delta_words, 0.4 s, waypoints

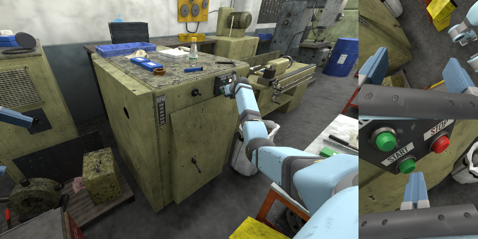R 296 416 930, -16 64 75, 98 0 20, 0. L -335 217 244, 72 63 30, 3 40 -92, 94. Camera 1400, 0 55 84, 100 0 0

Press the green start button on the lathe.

R left 8 down 2 away 12 tipaway 0 L right 0
